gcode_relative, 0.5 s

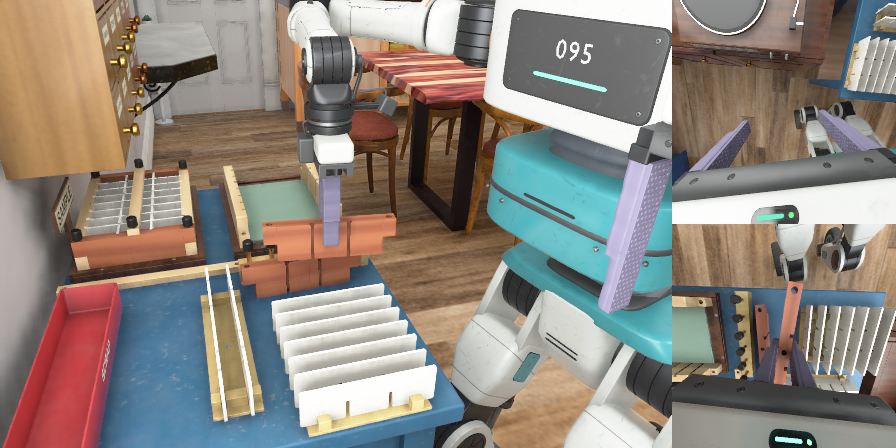R 336 -227 867, 1 0 -100, 34 94 0, 20. L 330 290 1029, 0 0 -100, 0 -100 0, 128. Base. Camera 676 406 1263, -43 -77 -47, -87 49 0

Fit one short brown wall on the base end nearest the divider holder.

T1 G91 G1 X-4.8 Y-43.9 Z9.7 A-0.2 B0.2 C-39.5 S8.6
